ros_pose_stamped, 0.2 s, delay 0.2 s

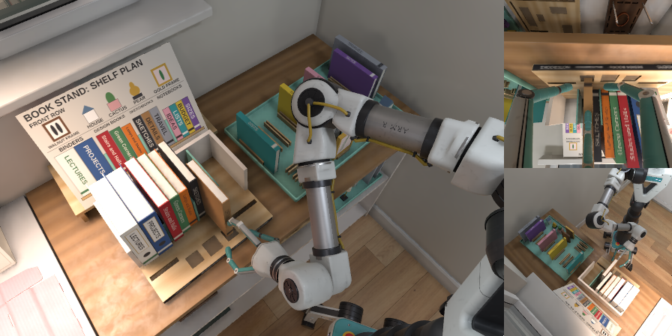R 509 -109 83, 68 -40 -62, 71 59 39, 69, tips 0 -43 200, 37 21 200, -32 19 199. Base. Camera 350 214 1007, 18 -49 -85, -94 -34 0
pose: {position: {x: 0.5087, y: -0.1094, z: 0.0825}, orientation: {x: 0.454, y: 0.776, z: -0.002, w: 0.437}}
gripper: {position: 0.0689}
thumb: {thumb_x: 0.0000, thumb_y: -0.0425, thumb_z: 0.1996}
index: {index_x: 0.0372, index_y: 0.0211, index_z: 0.1996}
middle: {middle_x: -0.0322, middle_y: 0.0188, middle_z: 0.1988}
base: {forward: 0.0000, left: 0.0000, turn_left: 0.000}

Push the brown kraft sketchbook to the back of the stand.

pose: {position: {x: 0.5572, y: -0.1357, z: 0.0818}, orientation: {x: 0.453, y: 0.777, z: -0.002, w: 0.437}}
gripper: {position: 0.0744}
thumb: {thumb_x: 0.0000, thumb_y: -0.0426, thumb_z: 0.1991}
index: {index_x: 0.0369, index_y: 0.0212, index_z: 0.1993}
middle: {middle_x: -0.0398, middle_y: 0.0229, middle_z: 0.1999}
base: {forward: 0.0001, left: -0.0001, turn_left: 0.000}
